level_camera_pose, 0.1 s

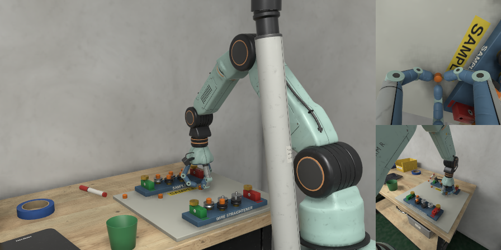R 33 488 1378, 0 100 -1, -46 1 89, 25, tips 0 -20 132, 17 10 133, -18 10 132. Base. Camera 509, 0 19 98, 100 2 0
R508622594500600499454501589025t500500500i500500500m500500500 B500500500

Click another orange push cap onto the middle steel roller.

R508623594500600499454501589025i499499500
